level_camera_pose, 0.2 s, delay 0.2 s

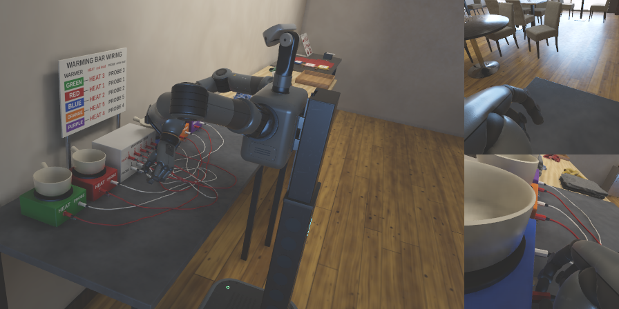R -215 799 1715, -28 94 17, 63 5 78, 0, tips 14 36 106, 25 55 109, 6 46 63, -14 43 56. L -199 647 1158, -50 85 -14, -44 -12 89, 28, tips 17 -16 107, 27 -77 109, 6 -44 75, -13 -40 66. Base. Camera 827, 5 41 91, 99 -13 0
R446700679472594517563505578000t500500500i500500500m500500500r500500500 L450662539450585486456488589028t500500500i500500500m500500500r500500500 B500500500

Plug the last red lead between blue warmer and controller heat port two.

R446700679471594517563505578000t505517491i498482487m500500499 L450662540450585486456489589028t501499500 B500500501
